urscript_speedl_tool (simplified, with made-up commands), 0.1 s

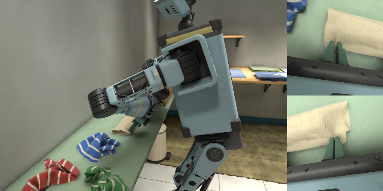R -33 524 1136, -59 79 16, 28 2 96, 2. L -82 522 981, -58 79 18, 29 0 96, 7. Base. Camera 548, -1 32 95, 100 3 0

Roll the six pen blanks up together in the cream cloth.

right: speedl(in_tool([0.001, 0.011, 0.002, 0.00, 0.00, 0.00]), a=5)
right: rq_move(245)
left: speedl(in_tool([-0.001, -0.008, 0.003, 0.00, 0.00, 0.00]), a=5)
left: rq_move(246)
set_base([0.000, 0.000, 0.00])
